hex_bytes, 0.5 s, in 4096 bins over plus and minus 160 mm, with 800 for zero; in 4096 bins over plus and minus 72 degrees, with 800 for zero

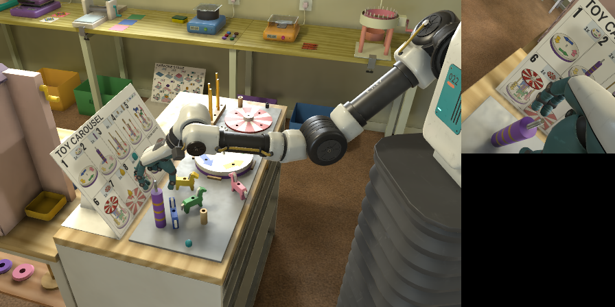R -191 692 830, 0 100 0, -99 0 12, 50, tips 15 14 124, 24 79 125, 6 80 125, -10 40 67, -22 39 59. Base. Camera 1652, 0 58 81, 100 0 0

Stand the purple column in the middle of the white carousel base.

8037FB9B68008008007AB800800800800800800800800800800800800800800800800800800
